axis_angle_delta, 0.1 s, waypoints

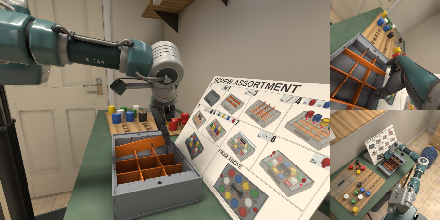R 470 -479 980, 21 -2 -98, 19 98 2, 66, tips 15 -9 124, 15 100 125, 6 44 75, -10 40 66, -21 39 60. Base. Camera 283 -882 1162, 42 88 -25, 91 -42 3

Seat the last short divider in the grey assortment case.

position: -6.0 2.1 0.5; rotation: 0.21 0.96 0.21 10.9; gripper: 6.6; thumb: 0.0 0.0 0.0; index: 0.0 0.1 -0.1; middle: 0.0 -0.1 -0.1; ring: 0.0 0.0 0.0; little: 0.0 0.1 -0.1
base: 0.0 0.0 0.0
